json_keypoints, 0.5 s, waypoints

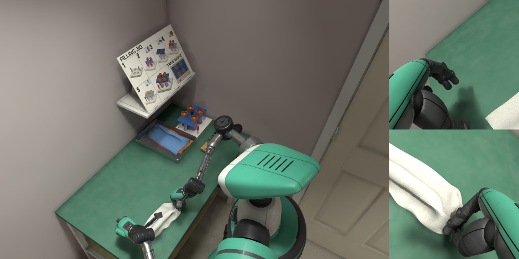R 379 -91 39, -15 11 -98, 95 -26 -17, 0, tips 12 45 120, 22 44 123, 5 60 122, -10 43 56, -22 42 51. L 544 99 75, 17 -12 -98, -92 34 -20, 58, tips 15 -11 124, 24 -84 125, 6 -83 126, -10 -40 66, -21 -39 60. Base. Camera 107 574 1273, 21 -68 -70, -95 -30 1
{"right": {"points": [397.1, -104.5, 156.4, 369.7, -88.1, 40.3, 388.7, -93.4, 36.8], "thumb": [11.8, 45.0, 120.0], "index": [21.8, 44.0, 123.4], "middle": [5.3, 59.7, 122.3], "ring": [-10.1, 42.5, 56.0], "little": [-21.8, 41.6, 51.1]}, "left": {"points": [523.9, 113.1, 192.2, 508.0, 111.6, 67.0, 579.7, 85.4, 82.4], "thumb": [14.6, -10.5, 124.5], "index": [24.0, -83.7, 125.1], "middle": [5.9, -83.2, 125.7], "ring": [-10.2, -40.4, 65.8], "little": [-21.1, -38.9, 59.8]}, "base": [0.0, 0.0, 0.000]}

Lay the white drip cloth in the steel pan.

{"right": {"points": [392.6, -102.9, 159.9, 349.5, -82.0, 44.8, 413.8, -99.7, 37.1], "thumb": [15.0, 15.0, 124.7], "index": [25.3, 75.3, 126.4], "middle": [6.3, 79.0, 125.4], "ring": [-10.0, 40.8, 63.2], "little": [-21.1, 39.6, 59.1]}, "left": {"points": [524.6, 113.7, 192.4, 508.0, 111.8, 67.3, 579.9, 85.7, 82.5], "thumb": [14.7, -10.4, 124.4], "ring": [-10.3, -40.4, 65.9], "little": [-20.8, -38.9, 59.8]}}
